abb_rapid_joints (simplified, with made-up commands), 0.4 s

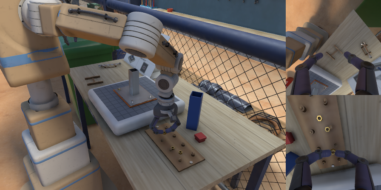R joints 86 67 -121 92 -54 -3 -39, 316 -486 47, 0 0 -100, -90 44 0, 7, tips 0 -13 129, 0 11 130. L joints 114 53 -104 134 -84 14 23, 293 309 252, 0 0 -100, 84 55 0, 57, tips 0 37 146, 0 -36 146. Torso joints 562. Base. Camera -156 -947 599, 54 68 -50, 78 -62 -1
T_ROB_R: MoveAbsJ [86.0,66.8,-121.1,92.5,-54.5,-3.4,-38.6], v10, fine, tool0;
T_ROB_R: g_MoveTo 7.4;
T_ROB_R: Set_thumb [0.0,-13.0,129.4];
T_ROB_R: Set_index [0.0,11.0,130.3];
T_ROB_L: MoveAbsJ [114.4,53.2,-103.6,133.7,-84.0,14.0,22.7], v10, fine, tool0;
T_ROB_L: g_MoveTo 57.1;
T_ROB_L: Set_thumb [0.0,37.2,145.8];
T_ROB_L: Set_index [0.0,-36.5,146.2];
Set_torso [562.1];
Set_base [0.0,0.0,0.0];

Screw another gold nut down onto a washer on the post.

T_ROB_R: MoveAbsJ [89.1,56.4,-119.1,107.5,-61.1,-10.0,-33.5], v300, fine, tool0;
T_ROB_R: g_MoveTo 0.0;
T_ROB_R: Set_thumb [0.0,-9.1,127.2];
T_ROB_R: Set_index [0.0,4.1,126.4];
T_ROB_L: MoveAbsJ [113.6,53.1,-104.0,133.6,-83.6,13.1,22.7], v10, fine, tool0;
T_ROB_L: Set_thumb [0.0,37.5,145.9];
T_ROB_L: Set_index [0.0,-36.8,146.3];
Set_torso [566.5];
